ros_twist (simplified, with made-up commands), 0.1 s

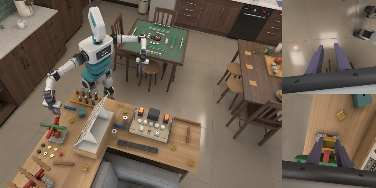R 321 -722 223, 0 0 -100, 86 52 0, 33. L 490 200 189, 0 0 -100, -88 -47 0, 32. Base. Camera 1336 -1050 1605, -35 54 -76, 78 62 9

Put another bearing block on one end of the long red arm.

right_twist: {linear: {x: 0.002, y: -0.002, z: -0.022}, angular: {x: 0.00, y: 0.00, z: 0.00}}
right_gripper: {position: 0.021}
left_twist: {linear: {x: 0.000, y: 0.000, z: 0.000}, angular: {x: 0.00, y: 0.00, z: 0.00}}
left_gripper: {position: 0.032}
cmd_vel: {linear: {x: 0.000, y: 0.000}, angular: {z: 0.00}}
